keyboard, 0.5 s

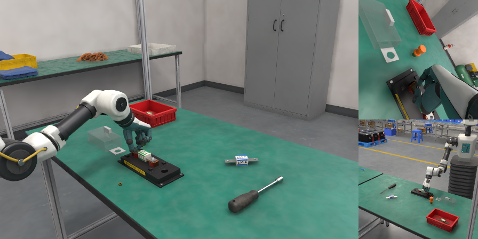R -161 471 956, 12 98 -13, 37 8 93, 0, tips 18 36 106, 19 57 108, 6 44 68, -10 41 60, -22 40 55. Base. Camera 513, -1 35 94, 100 4 0

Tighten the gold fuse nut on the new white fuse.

> a3 r1 s2 i7 e54 l8 thumb 0 3 -1 index 0 -3 -2 middle 0 0 -2 ring -1 1 -2
